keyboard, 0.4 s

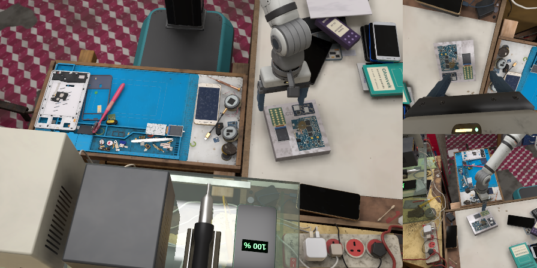R 174 971 604, 2 99 -11, -99 1 -15, 93. Camera 1115, -3 88 47, 100 3 0

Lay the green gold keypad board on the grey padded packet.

> a3 r11 w6 z16
